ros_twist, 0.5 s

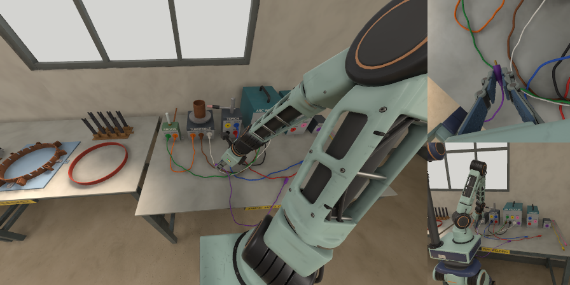R 406 69 895, 25 34 -91, 79 -61 -1, 14. Base. Head -4 46. Camera 0 129 1481, 69 -5 -72, -7 -100 0

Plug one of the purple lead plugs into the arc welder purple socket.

twist: {linear: {x: 0.046, y: -0.235, z: 0.040}, angular: {x: 0.00, y: 0.00, z: -0.51}}
gripper: {position: 0.000}
cmd_vel: {linear: {x: 0.000, y: 0.000}, angular: {z: 0.000}}
head: {pan: 0.00, tilt: 0.00}
